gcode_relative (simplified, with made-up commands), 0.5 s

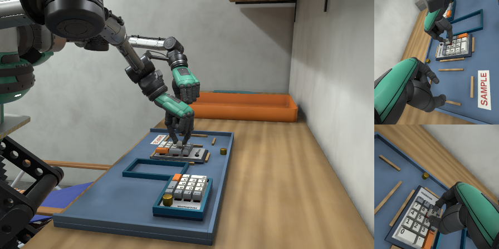R 518 32 67, 0 -1 -100, 97 -24 0, 3, tips 15 33 124, 16 58 125, 6 45 63, -10 42 56, -22 41 51. L 529 217 115, 1 0 -100, -34 94 0, 15, tips 15 -26 125, 15 -68 125, 7 -44 74, -10 -40 66, -22 -39 60. Base. Camera 498 -825 347, 4 96 -27, 100 -5 -1

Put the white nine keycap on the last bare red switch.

T1 G91 G1 X0.4 Y-1.9 Z-5.6 A0.3 B-0.1 C3.5 S0.0
T2 G91 G1 X0.0 Y0.0 Z0.0 A0.0 B0.0 C0.0 S14.9
